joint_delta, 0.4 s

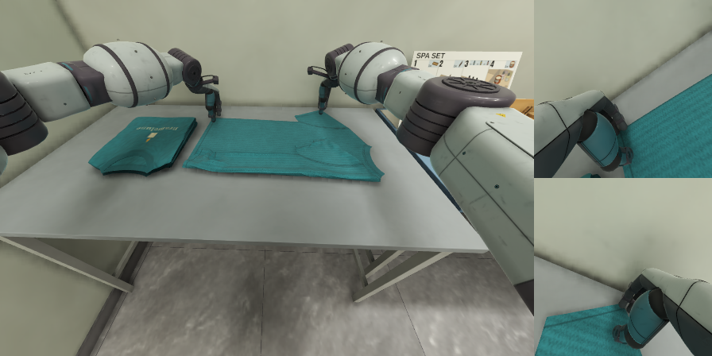R joints 125 15 -90 30 71 -57 33, 1124 -231 837, 0 0 -100, 98 -22 0, 37, tips 21 30 153, 30 87 155, 6 87 154. L joints 130 36 -99 63 78 -52 31, 1030 273 837, 0 0 -100, -100 5 0, 35, tips 21 -30 153, 30 -86 155, 6 -85 154. Torso joints 273. Base. Head 2 46. Camera 260 3 1223, 70 3 -72, 4 -100 0

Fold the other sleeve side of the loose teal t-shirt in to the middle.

R493503496511488509514501t500500500m500500500 L492498500497494506504501t500500500i500500499m500500501 B500500500
